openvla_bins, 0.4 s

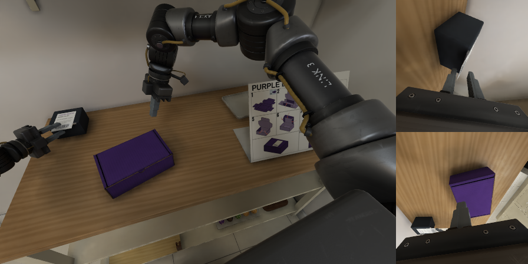R -158 -68 622, -28 79 54, 56 60 -57, 0. L -563 -12 711, 34 -50 80, -7 -86 -51, 26. Base. Head -24 46. Camera 586, 0 -70 -72

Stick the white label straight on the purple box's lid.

128 128 128 128 128 128 1 128 128 128 127 128 128 0 128 128 128 128 128
